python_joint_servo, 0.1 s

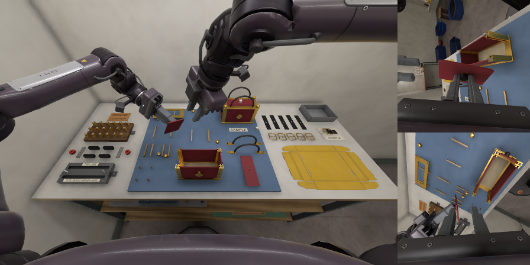R joints 136 28 -107 111 -57 30 65, 443 17 309, 17 33 -93, -84 -44 -31, 30. L joints 100 43 -100 81 -70 65 114, 482 100 226, -41 -75 -51, 19 48 -86, 15. Torso joints 741. Base. Head 0 50. Camera 133 2 588, 64 0 -77, 0 -100 0
right.servo_j([2.382, 0.481, -1.864, 1.939, -0.994, 0.528, 1.140])
right.gripper.move(0.030)
left.servo_j([1.740, 0.758, -1.752, 1.415, -1.215, 1.137, 1.991])
left.gripper.move(0.015)
torso.move(0.741)
base.move(0.000, 0.000, 0.000)
head.move(0.001, 0.872)

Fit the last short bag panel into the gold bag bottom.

right.servo_j([2.382, 0.425, -1.844, 1.907, -0.990, 0.518, 1.132])
left.servo_j([1.699, 0.736, -1.686, 1.411, -1.217, 1.152, 2.078])
left.gripper.move(0.000)
